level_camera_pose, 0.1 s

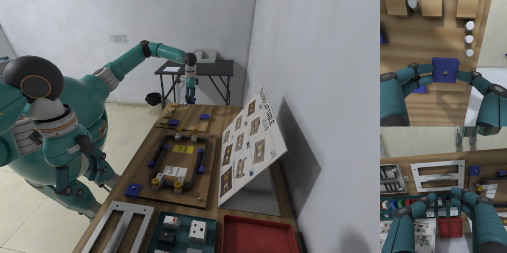R -236 325 277, 1 100 0, 21 0 98, 28, tips 0 -23 146, 12 22 146, -12 22 147. L -9 485 1020, 0 100 0, 24 0 97, 40, tips 0 31 130, 12 -26 131, -12 -26 131. Base. Camera 563, -2 55 83, 100 4 0
R441581319501600500521500598028t500500500i500500500m500500500 L498621505500600500524500597040t500500500i500500500m500500500 B500500500

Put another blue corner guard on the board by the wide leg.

L493616497500600501545499589025t500492497i500507498m500507498
